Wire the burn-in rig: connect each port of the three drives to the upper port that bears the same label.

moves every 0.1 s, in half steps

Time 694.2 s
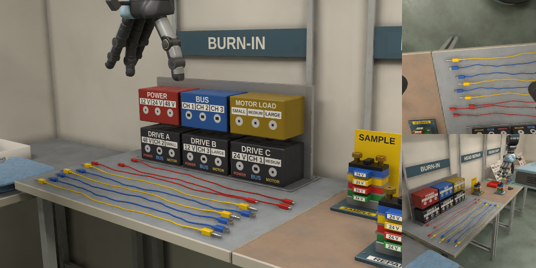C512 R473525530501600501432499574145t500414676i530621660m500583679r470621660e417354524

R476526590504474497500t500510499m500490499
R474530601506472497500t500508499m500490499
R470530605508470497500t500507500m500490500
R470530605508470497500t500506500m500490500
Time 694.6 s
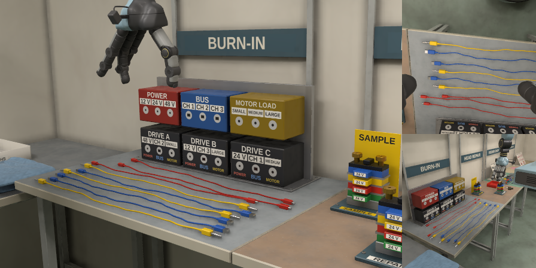C512 R468531550502600505419498559122t500425676i530621660m500570678r470621660e419357531

R472532607508470497500t500507500m500489500
R472532607508470497500t500508500m500488500
R472532607508472499500t500508500m500488500e518526544
R470530605508470499500t500508500m500488500
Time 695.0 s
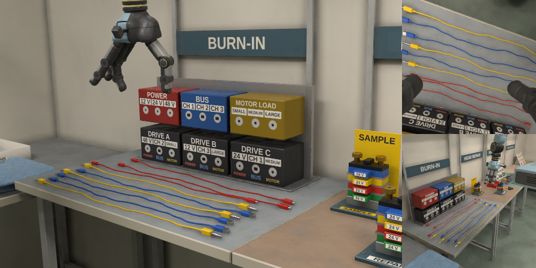C512 R462538572502599510409498541100t500433676i530621660m500556678r470621660e423362540

R472530607508470499500t500508499m500489497
R472530607508470499500t500509500m500489492
R472532605508470501500t500509500m500489488
R472532605508470501500t500510500m500489485
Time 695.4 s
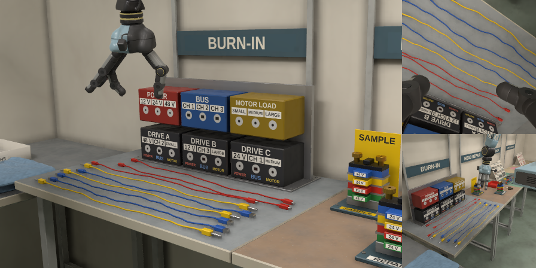C512 R456544594499599515402496520076t500442676i530621660m500541670r470621660e427369549

R472532605508470501500t500509500m500490490
R472530607508472501500t500510496m500490495
R472530605508472501500t500510491m500490499e519544548
R472530605508470501500t500511486m500490499e517546548
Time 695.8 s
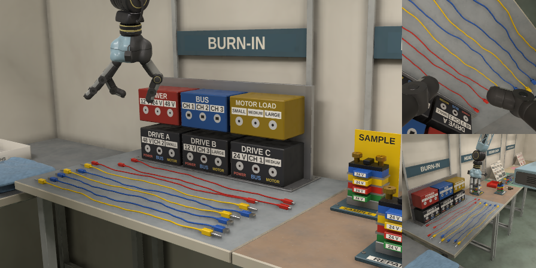C512 R451550614495598519400495501055t500452674i530621660m500530661r470621660e431378559

R474532605508470501500t500511485m500494499e518552544
R474532607508470503500t500510490m500494500e520556542
R474530607508472503500t500508495m500496500e520558542
R472530607508472503500t500507499
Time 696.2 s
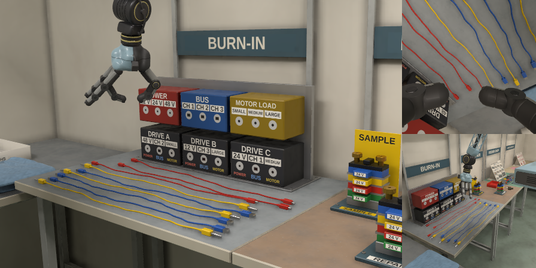C512 R444557638488597522403494477030t500467658i530621660m500520660r470621660e435389569

R472532605506472503500t500506500
R472532605506470503500t500505501
R474532607506470503500t500506500
R474532607506472503500t500505500
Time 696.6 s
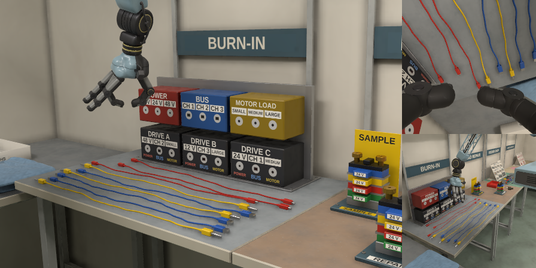C512 R438564660481595523410492456023t500473658i530621660m500519660r470621660e438403578

R474532607507472505500t500505500e505580548
R472534605507472505500t500501499m500497499
R474536601507472505500t500503498i500500499m500492497r500500499e502594544
R477536594506474503500t500502500i500504497m500501500r500504497e503600538
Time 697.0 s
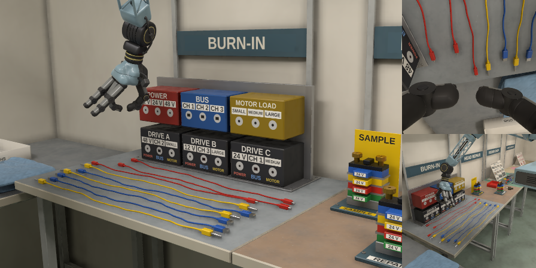C512 R432571682472594521422491438016t500477657i530620661m500516659r470620661e438421589

R481536581505478503500m500503501e497592535
R485536567505484503500i500505496r500505496e490576532
R487534548504488501500i500504496r500504496e490562528
R492530529e496552517
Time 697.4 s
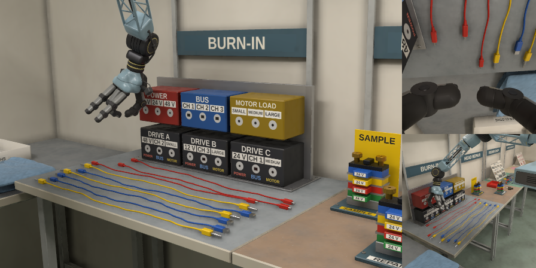C512 R429579696467593519431490428017t500478658i530623659m500519660r470623658e437439596

R496522515502496500500e500534502
Ri500501499r500501499
hold
hold
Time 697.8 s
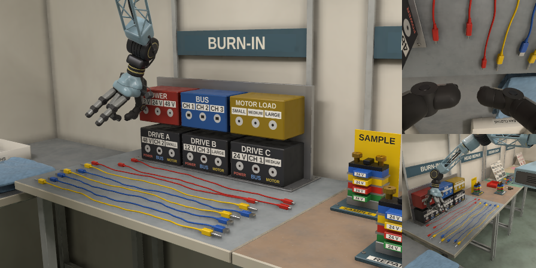C512 R428582698467592519432491427017t500479658i530625657m500519660r470625657e437443596

hold
R500504500e500504500
R500514500e500516500
R500528500e500530500
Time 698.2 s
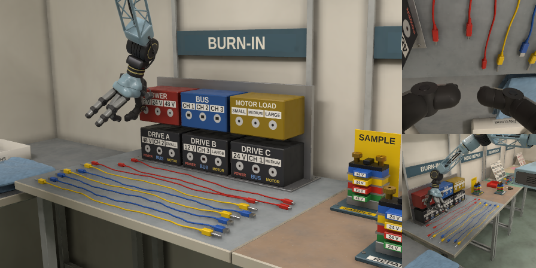C512 R428583698467592519432491427017t500479658i530625657m500519660r470625657e437445596

R500542500e500540498
R500552500e500550500
R500554498e498550502
R500550500e498546500
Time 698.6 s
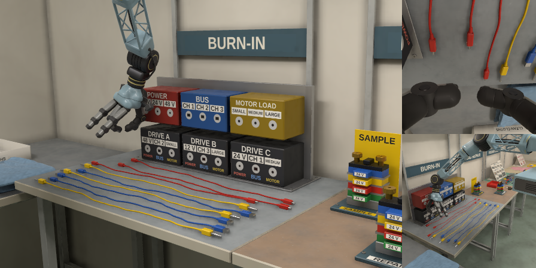C512 R428593698467592519432491427017t500479658i530625657m500519660r470625657e437454597

R500544500e500544500
R500538500e500540500
R500540500e500540498
R500546498e500546500
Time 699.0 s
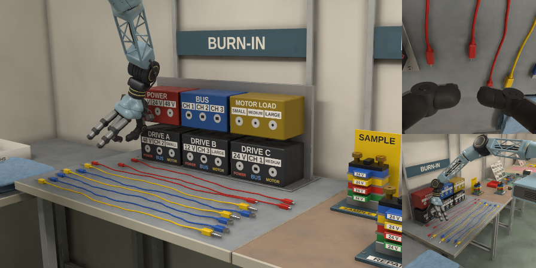C512 R428602698467592519432491427017t500479658i530625657m500519660r470625657e437463597

R500548500e500548500
R500544500e502546498
R500540500e500540498
R500532498e502534498
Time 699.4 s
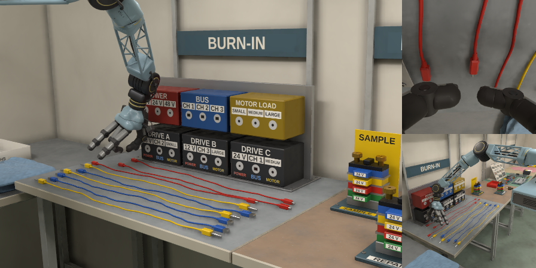C512 R428610698467592519432491427017t500479658i530625657m500519660r470625657e437473597

R500518500e501520496
R500504500e500504498
hold
hold
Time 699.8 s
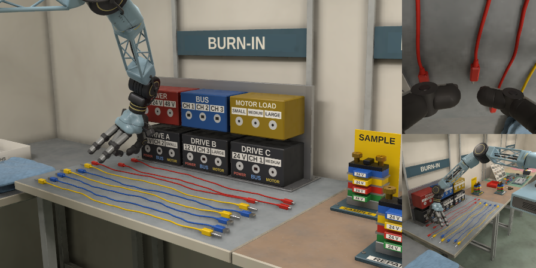C512 R428613698467592520432491427017t500479658i530625657m500519660r470625657e437475596

hold
R500502500
R495512495
R493526491500502500500
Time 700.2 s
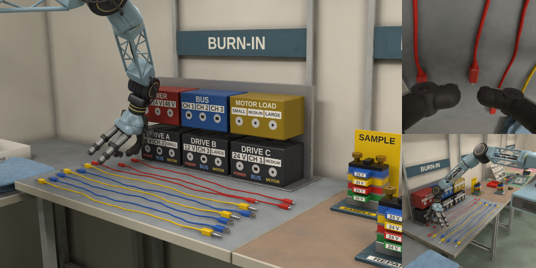C512 R428614698467592519432491427017t500479658i530625657m500519660r470625657e437475596

R493536491
R495538495
R495534497
R497526496
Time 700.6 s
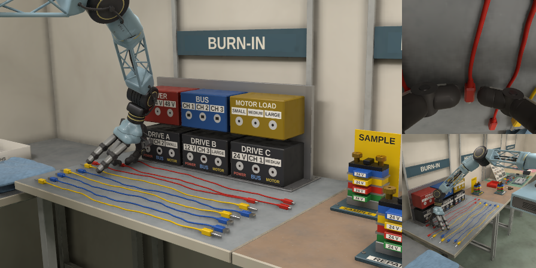C512 R427622696467592520432491428017t500479658i530625657m500519660r470625657e437480597

R500512498
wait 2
Rt500501501m500498500
Rt500504501m500495500
hold
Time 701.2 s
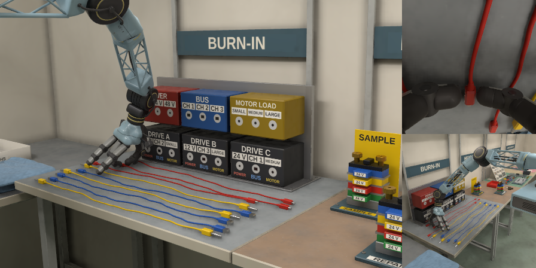C512 R427623696468592520432492428014t500480657i530625657m500517660r470625657e437481597

Rt500504501m500495500
Rt500503501m500498500
Rt500504497i500497503m500490494r500497503
Rt500511493i500493506m500479487r500493506
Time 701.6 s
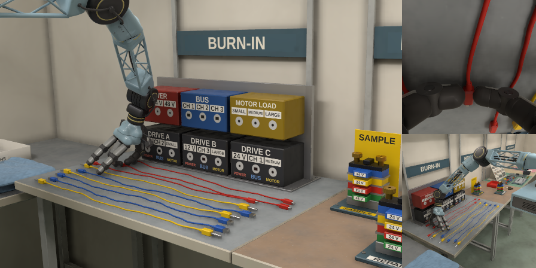C512 R427623696468592520432492428008t500483658i530624657m500514660r470624657e437481597

Rt500516489i500493506m500472480r500493506
Rt500517490i500492506m500472481r500492506
Ri500492506r500492506
Ri500492506r500492506
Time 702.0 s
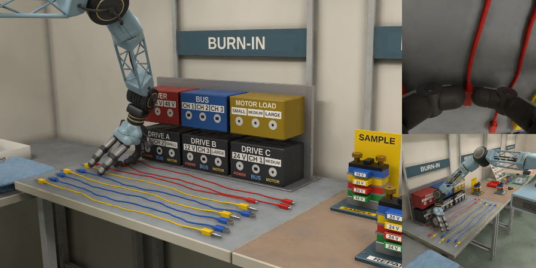C512 R427623696467592519432491428005t500484657i530618662m500513659r470614666e436481597

Ri500492506m500472481r500492505
Rr500492505
Ri500507494r500508494
Rt500517489i500514487r500516488
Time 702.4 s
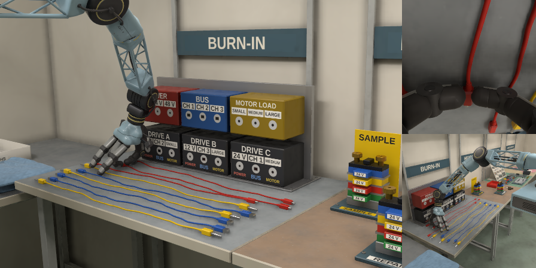C512 R427623696467592519432491428005t500484657i530620661m500513659r470612667e436481597

Ri500515486r500516488
Ri500508492r500511491
Ri500499501
Ri500495505
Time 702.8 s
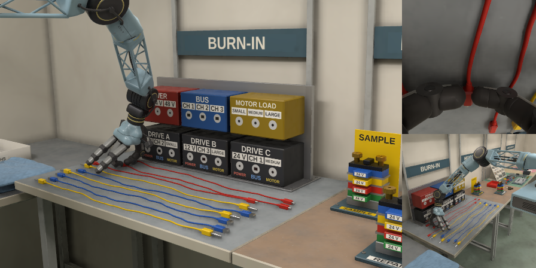C512 R427623696467592520432491428005t500484657i530629652m500513659r470626656e437481597

hold
hold
hold
hold
R504484497500502500500
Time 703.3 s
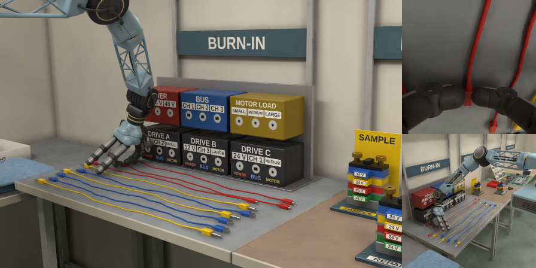C512 R427623696467592520432491428005t500484657i530626655m500513659r470626656e437481597

R507464491500504500500
R518442473500512500500
R530436455500520500500
R547442435500530500500
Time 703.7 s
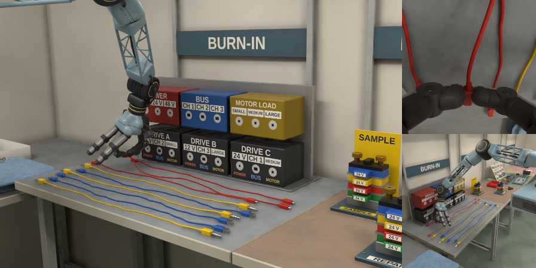C512 R431612690470593523424492435005t500484657i530626656m500513659r470626656e440470592

R554456424500534502500
R560468421500536502500
R564476424500538500500
R566482426500538500500
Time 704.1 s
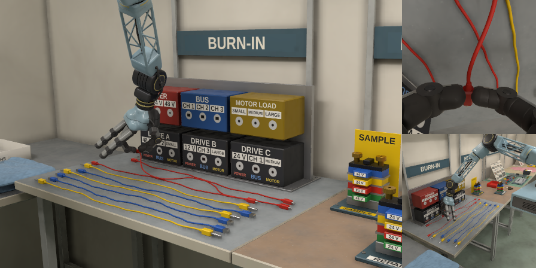C512 R443606676476592530411492455005t500484657i530626656m500513659r470626656e445456578

R567486428500538500500
R567492428500538500500
R568494434500536500500
R570498434498536500500
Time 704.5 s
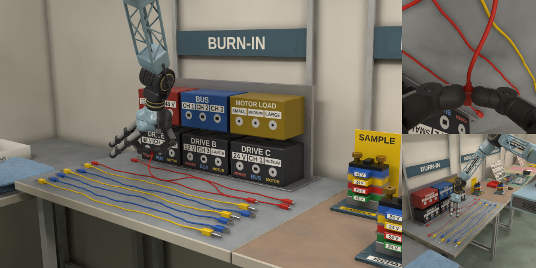C512 R458604660486592536402492484005t500484657i530626656m500513659r470626656e448449567

R574498435498538500500e504474469
R572500435500538500500e502476473
R572502437500538498500e503482475
R574502439500538498500e505488475
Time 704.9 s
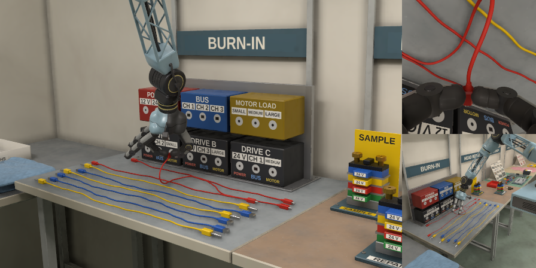C512 R474604647497593538401492511005t500484657i530626656m500513659r470626656e449444561

R577504441500538498500e503490479
R579506445500538498500
R582510448500538498500
R584512454500538500500
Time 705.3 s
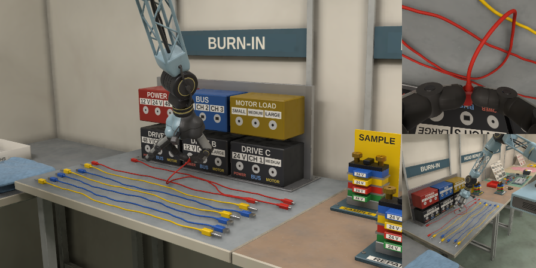C512 R489605637507592537407493535005t500484657i530626656m500513659r470626656e450444557

R587516460500538500500
R590520467498536498500
R586522480498532498500
R576520495500524498500
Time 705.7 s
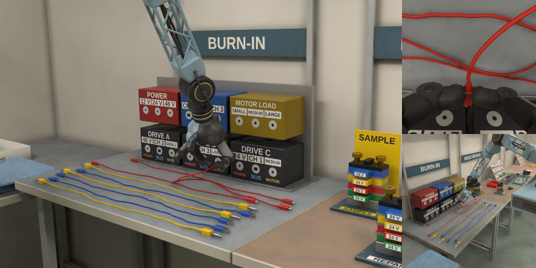C512 R509609630516593534420492559005t500484657i530626656m500513659r470626656e452449558

R561518506500518498500
R546512514500510498500
R529510518500506498500
R516504512
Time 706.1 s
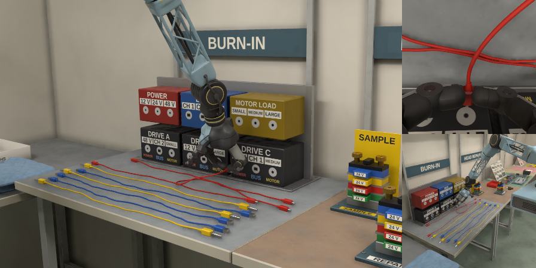C512 R518612632519593533424493565005t500484657i530626656m500513659r470626656e452456562

R505502503
hold
hold
hold
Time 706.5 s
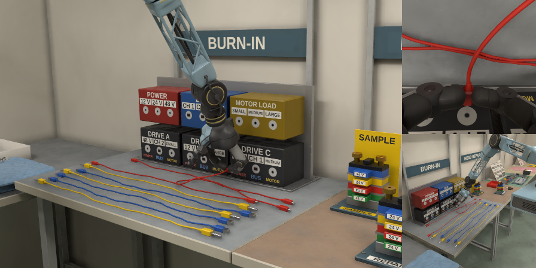C512 R518612633520593532424493565005t500484657i530626656m500513659r470626656e452456563

R505500507
R510500515500498500500
R515500518
R515500518500498500500
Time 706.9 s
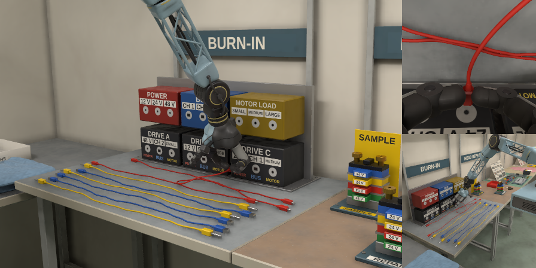C512 R520612636519593533424493564005t500484657i530626656m500513659r470626656e452458564

R514498516
R512500516
R515500518500498500500
R514500516500496500500
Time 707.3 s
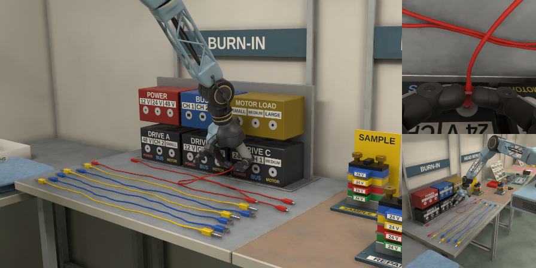C512 R523613639518593533423493563005t500484657i530626656m500513659r470627655e452461566

R516498516500494500500e499516508
R519498518500494500500i500499501
R516498516r500500499
Rr500502498
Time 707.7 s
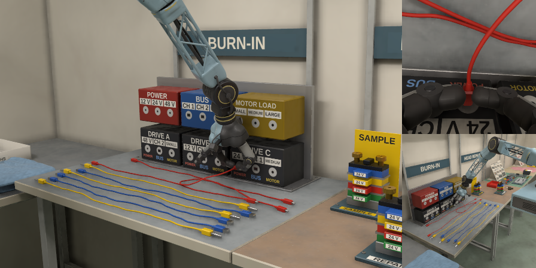C512 R524613640517593533420493559005t500484657i530625656m500513659r470627655e452464565

Rr500500499
R510498511
Rr500499501
R512498512
R512498514
hold
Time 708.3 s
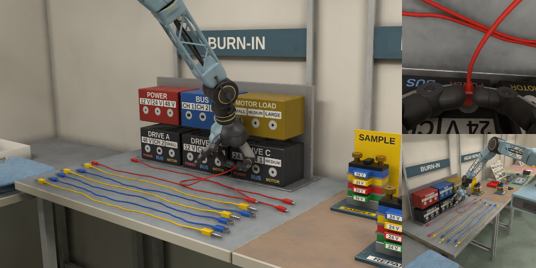C512 R525612640517593533419493559005t500484657i530625656m500513659r470627654e452464565

hold
R507500507t500509495m500484492
R502500502t500500501m500499500r500500499
R502500500t500499500m500500501r500500499
R500498502m500501500r500501500
